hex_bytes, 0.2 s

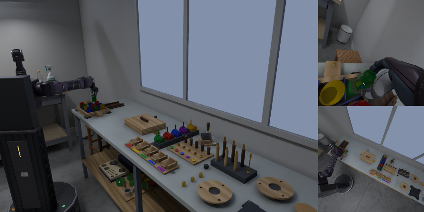R -667 600 2230, 1 100 -1, 15 1 99, 40, tips 13 12 104, 20 64 105, 5 63 105, -9 36 47, -18 35 43. Base. Camera 732, -1 31 95, 100 2 0

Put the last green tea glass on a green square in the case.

8068069708017F57FEAFF8037D38117F3811803800800800800800800800800800800800800
